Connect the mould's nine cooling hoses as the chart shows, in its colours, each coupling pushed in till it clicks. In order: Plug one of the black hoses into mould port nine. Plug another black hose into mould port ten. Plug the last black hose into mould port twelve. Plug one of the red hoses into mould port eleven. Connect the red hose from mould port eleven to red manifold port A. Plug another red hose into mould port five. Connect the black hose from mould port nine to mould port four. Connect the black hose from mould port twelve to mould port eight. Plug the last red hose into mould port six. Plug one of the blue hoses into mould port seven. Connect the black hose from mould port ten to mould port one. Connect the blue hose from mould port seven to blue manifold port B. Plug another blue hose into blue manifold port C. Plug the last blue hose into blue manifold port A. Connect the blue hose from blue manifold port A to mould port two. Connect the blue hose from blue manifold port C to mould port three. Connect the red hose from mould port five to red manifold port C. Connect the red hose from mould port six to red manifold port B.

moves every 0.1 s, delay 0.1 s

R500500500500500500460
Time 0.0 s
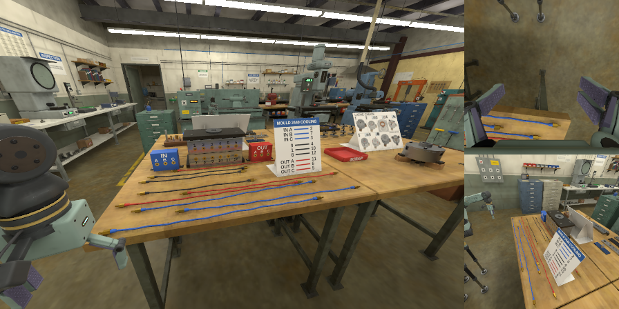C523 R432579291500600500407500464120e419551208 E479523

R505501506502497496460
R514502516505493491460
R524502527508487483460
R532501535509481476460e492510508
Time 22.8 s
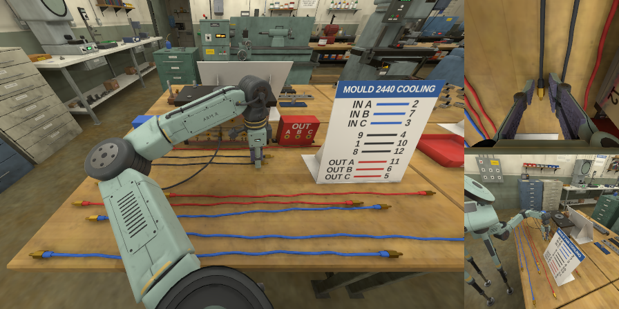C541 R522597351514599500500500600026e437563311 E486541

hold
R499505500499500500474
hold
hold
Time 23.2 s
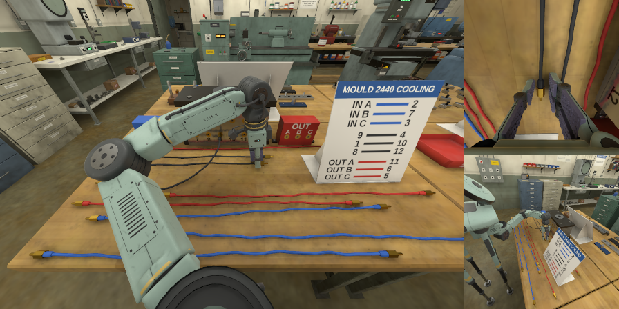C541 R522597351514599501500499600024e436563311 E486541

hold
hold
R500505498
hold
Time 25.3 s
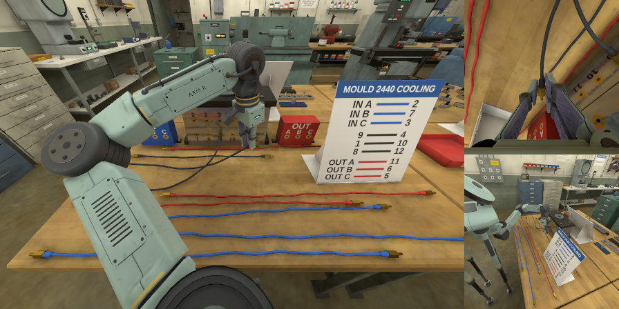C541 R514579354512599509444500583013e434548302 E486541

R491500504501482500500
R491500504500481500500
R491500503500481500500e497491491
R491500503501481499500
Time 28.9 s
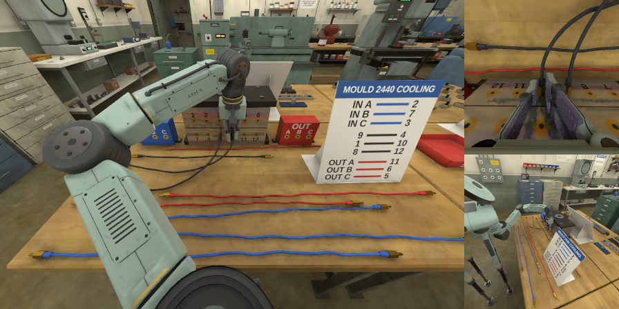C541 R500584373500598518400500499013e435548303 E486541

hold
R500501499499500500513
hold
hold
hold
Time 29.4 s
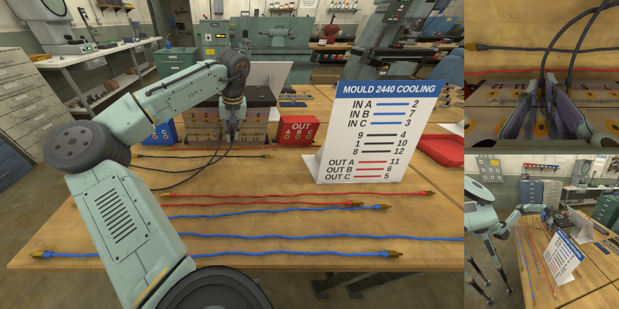C541 R500584372500599517400500499017e435548304 E486541

hold
hold
R500495496
R500485487e498490492
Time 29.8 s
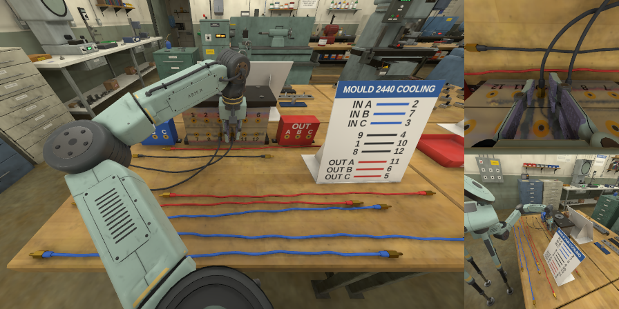C541 R500584372500599517400500499026e435548304 E486541

R502477480500504500500e497487489
R506474476500509500500
R510480480500514500500
R512492489499517500500
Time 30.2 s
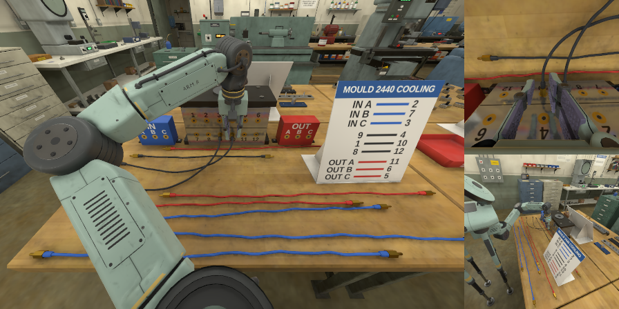C541 R501576365501598517400500505026e434544300 E486541

R512501497499519501500
R513504500499520501500
R514503500499520500500e505506509
R513502499499520500500
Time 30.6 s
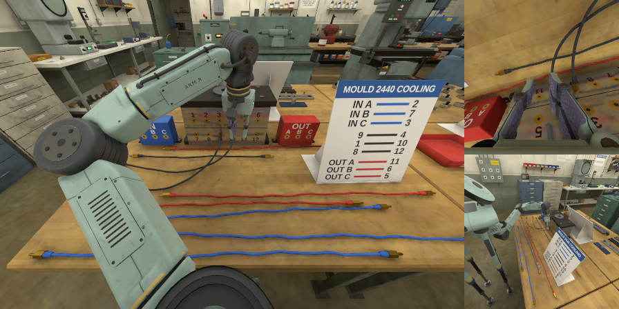C541 R506574362504599516405499532026e435546303 E486541

R513502499500519500500
R513503499500519500500
R513503499500519500500
R513503499500520500500
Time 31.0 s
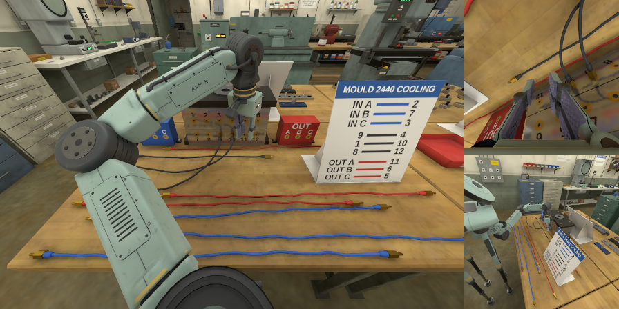C541 R512576362508599513418499557026e437549306 E486541

R512502500500519500500e507505508
R513502499499519500500e508504508
R513503499499519501500e509506510
R513503499500520501500e509506510
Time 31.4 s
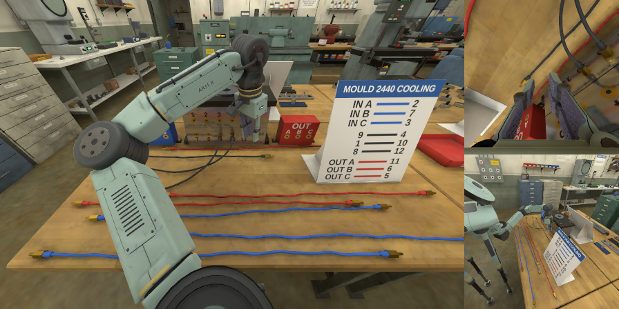C541 R517576361512599510438500579026e440552310 E486541

R512503499500520500500e507500506
R513502499500519500500e507492502
R513502499500519500500e508494503
R513503499500519500500e510502508
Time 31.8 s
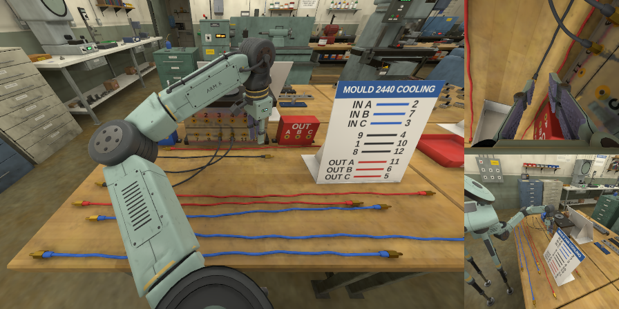C541 R523578361513599506464499593026e444552313 E486541

R512504499499519500500e510507510
R512507499500519500500e510508510
R510513499500515500500e506511508
R506521500500508500500e501513505
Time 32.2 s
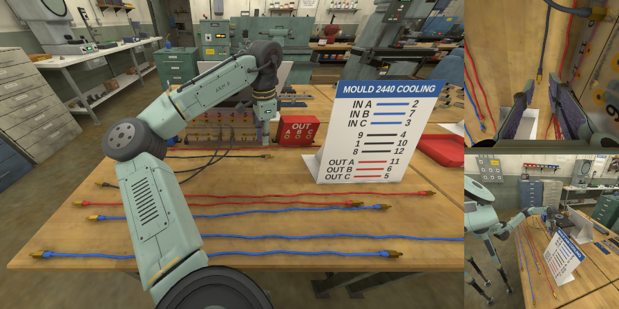C541 R528580361514599501492500600026e448554317 E486541

R502521500500503500500e497512502
Re497506500
hold
R500500500
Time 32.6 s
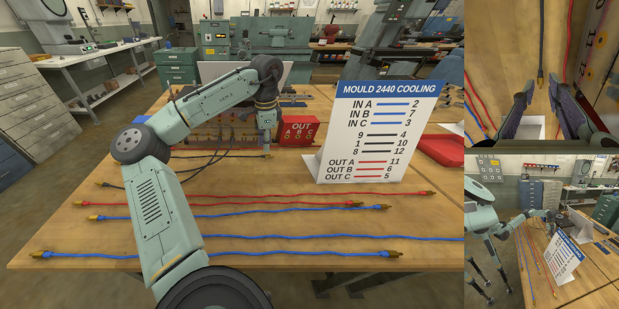C541 R530587361514599500500500600026e448558318 E486541

hold
R500505500
R500512499
R500519499
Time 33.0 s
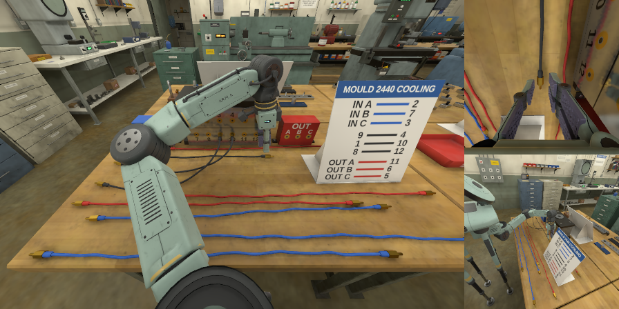C541 R530587361514599500499500600026e448558318 E486541

R500520499500501500500
R500519500
R500514500e497505499
R500509500
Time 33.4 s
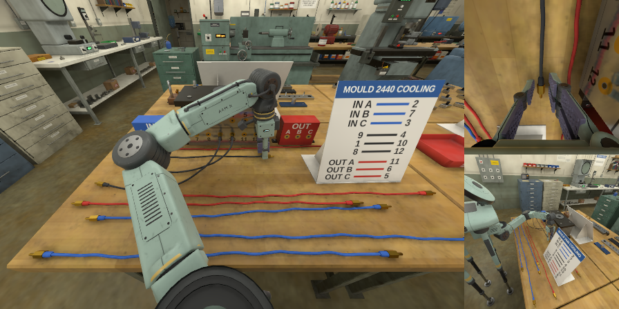C541 R530595360514599500500500600026e446563319 E486541

hold
hold
R499505500499500500474
hold
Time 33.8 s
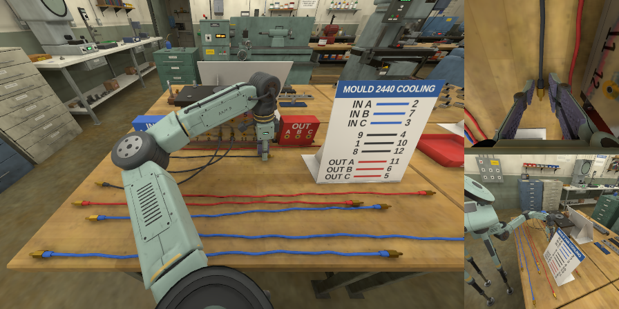C541 R530597360514599501500499600026e446563318 E486541

hold
hold
hold
hold
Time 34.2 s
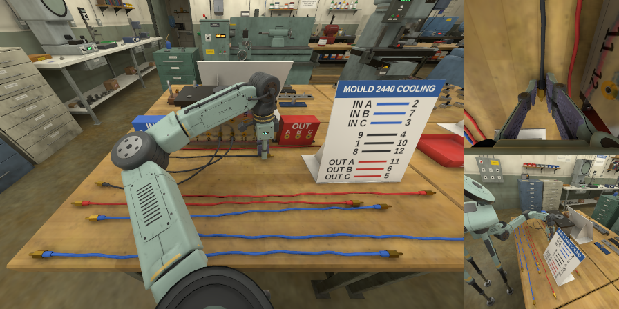C541 R530597361514599501501499600015e446563318 E486541

hold
hold
hold
hold
R500492499
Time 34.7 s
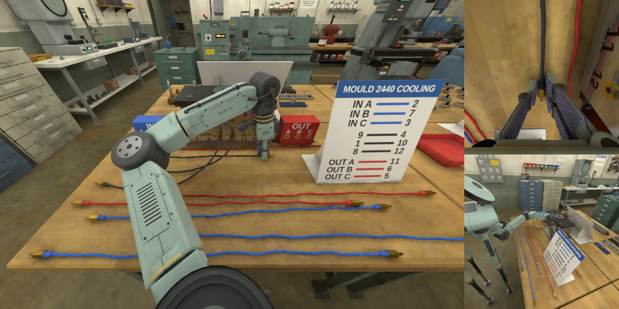C541 R530597361514599501501499600015e446563318 E486541

R500478499499499500500
R500463499500496500500e505480498
R499457499500493500500e507474497
R499468500500488500500e503479495
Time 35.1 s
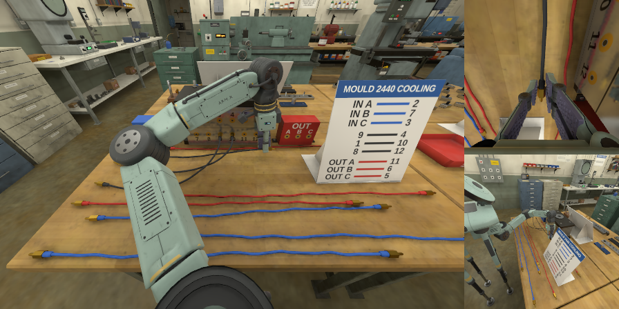C541 R529586360514599501496500600015e447559318 E486541

R499483500500484500500e499485494
R498495500500482499500e496491494
R498499500500481499500
R497500500500481500500
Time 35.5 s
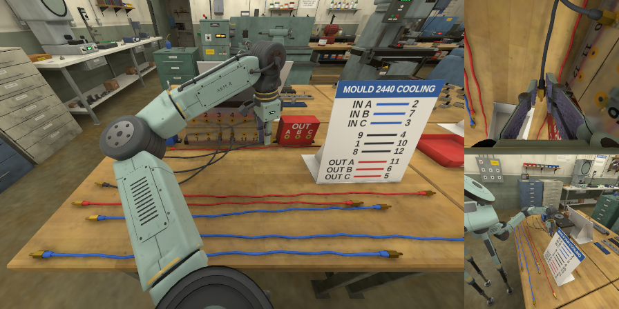C541 R529579360514599504473500596014e447552316 E486541

R497500500501481500500
R498500500501481500500
R498500500500481499500e497490493
R498500500500482499500
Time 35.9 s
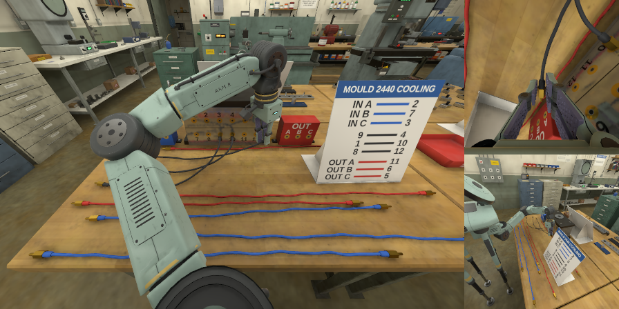C541 R528579360512599509447499585014e446549314 E486541

R497499499500482500500
R498499499500481500500
R498500500500481500500
R497500500501481500500
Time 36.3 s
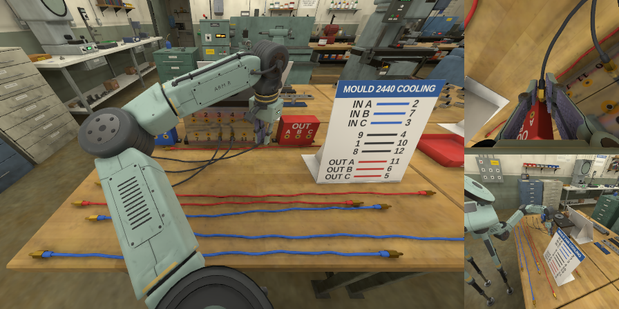C541 R527579360510599512426499567014e445545311 E486541

R497500500501481499500
R497500500500481499500e500500500
R498500500500481500500e501503503
R498500499500482500500
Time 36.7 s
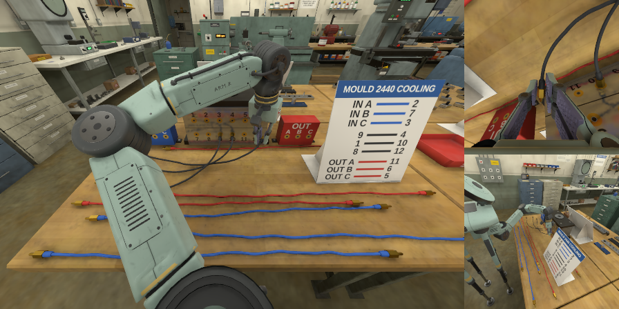C541 R526579360507599515410500544014e445544310 E486541

R498499499500481500500
R498499500501481500500
R498500501501481500500
R497504505500483500500e502501502
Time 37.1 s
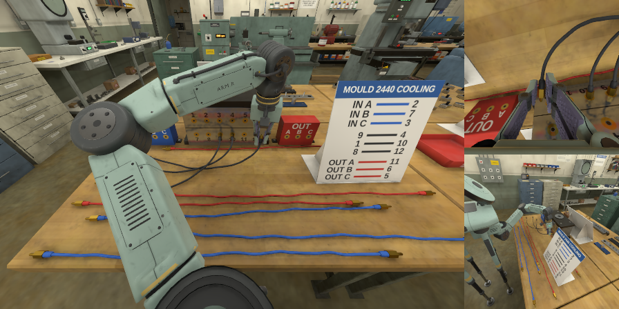C541 R525579360502598517401499517014e445542309 E486541

R498508510500486499500e503512509
R499513515500491499500e504514511
R500514517
R500509511
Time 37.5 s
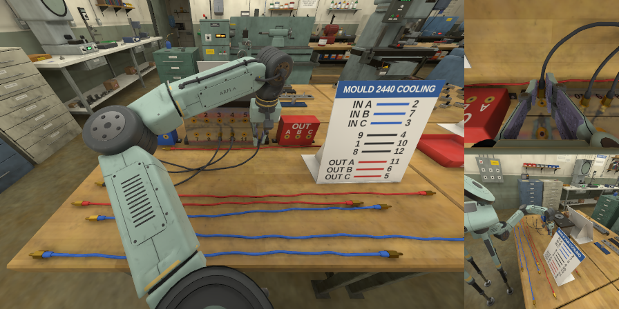C541 R524583365500599517400500499014e447545312 E486541

hold
hold
hold
R499501502500497501500
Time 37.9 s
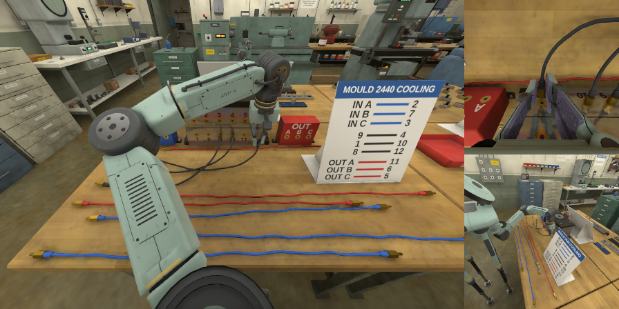C541 R524585367500598517400500500014e447546313 E486541

R499502504500496501500
R500501506500497501500
R500500508
R500499509
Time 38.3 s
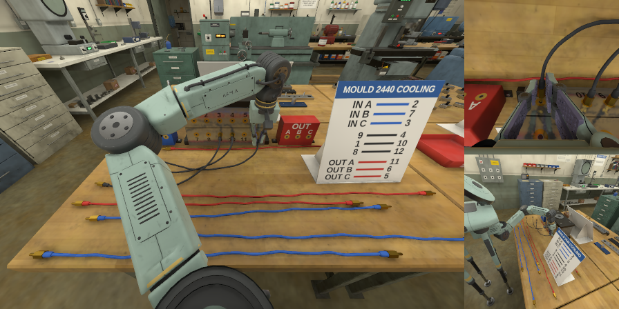C541 R524585369498598517400499495014e448546314 E486541

R500499509
R499499510
R499499510
R499499511
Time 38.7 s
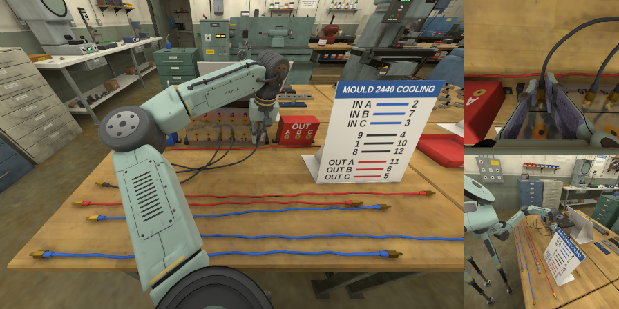C541 R524585371498599516400499496014e450547315 E486541

R499499513
hold
hold
R499500504
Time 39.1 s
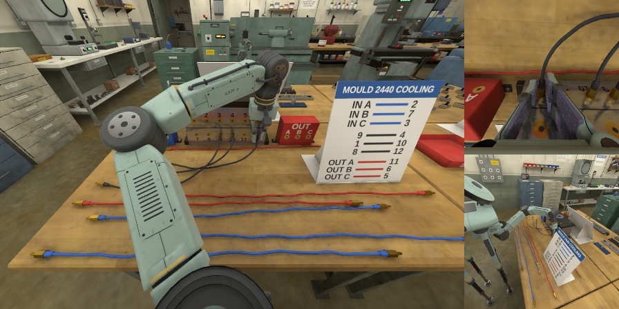C541 R524585373499598517400499496014e450547316 E486541

R499500500
R499500499
R500500498
hold
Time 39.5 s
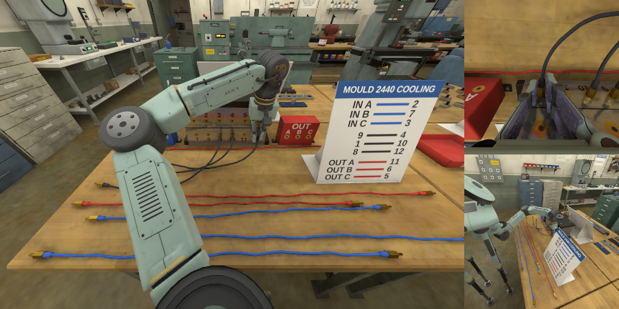C541 R524585373498598518400499496013e450547315 E486541

hold
hold
hold
R499501497499500500513
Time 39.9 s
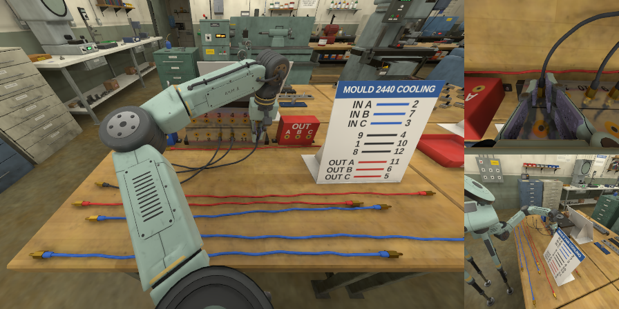C541 R524585373498598518400499495013e450547315 E486541

hold
R500500499
hold
hold
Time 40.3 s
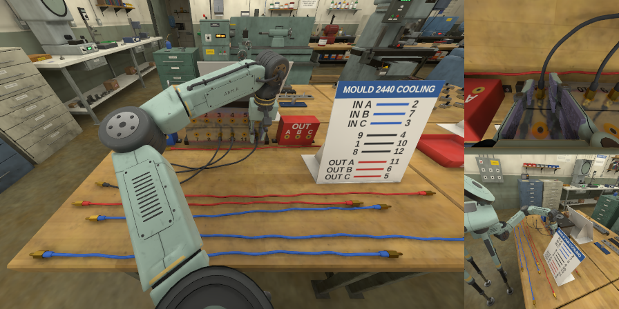C541 R524585372498598517400499495026e450547315 E486541

hold
R500495495e499494496
R499486487
R493477480500497499500
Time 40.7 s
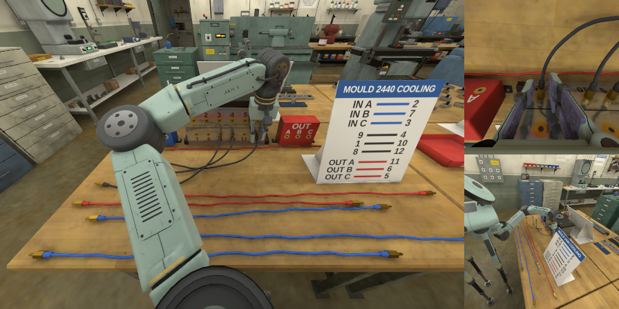C541 R524583371498599517400499495026e450546315 E486541

R484474477500492498500
R474480483500486498500
R467492493500483497500e478495479
R464500500500481496500
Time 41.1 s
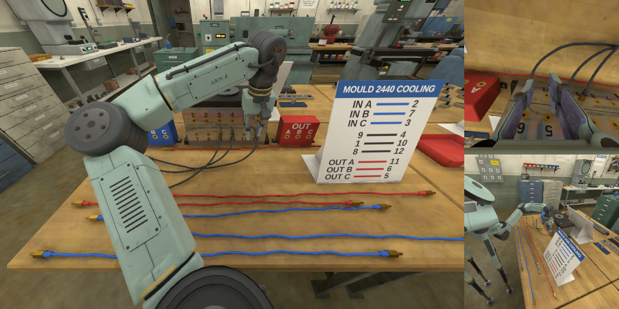C541 R516574363498598518402502481026e444541308 E486541

R463502502500481496500
R463502503500481497500
R463503503500481497500e481502480
R464503502500481497500
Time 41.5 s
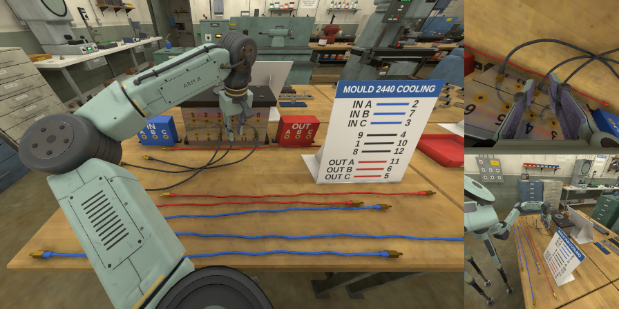C541 R500575364499598518411507454026e434542300 E486541

R464502502500481497500
R463502503500480496500
R463502503501481496500
R464502502501481497500e487501481
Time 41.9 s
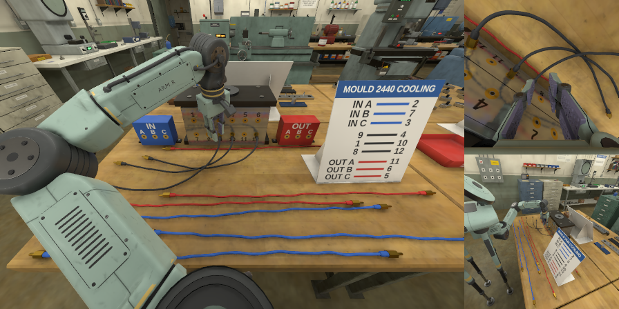C541 R484576365500598518429512431026e427544291 E486541

R464502502500481497500e489499481
R463502502500481497500e490501483
R464503503500482497500e490503484
R464503503500481497500
